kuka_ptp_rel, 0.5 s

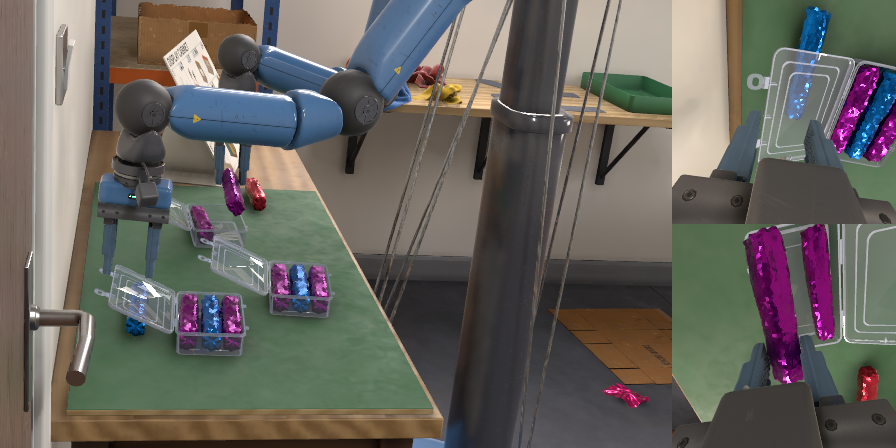R joints -26 3 105 0 -108 -67, 416 -56 109, 0 0 -100, 100 4 0, 33. L joints 20 30 67 1 -94 -112, 593 398 109, 5 0 -100, -100 5 -5, 46. Torso joints 765. Base. Camera 599 1750 639, -20 -93 -32, -98 18 10

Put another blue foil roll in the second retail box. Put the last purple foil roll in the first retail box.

R: PTP_REL {A1 0.93, A2 -0.01, A3 0.11, A4 0.01, A5 -0.20, A6 -0.43}
R: GRIP(32.6)
L: PTP_REL {A1 -0.05, A2 1.91, A3 -4.41, A4 0.13, A5 2.50, A6 0.02}
L: GRIP(46.6)
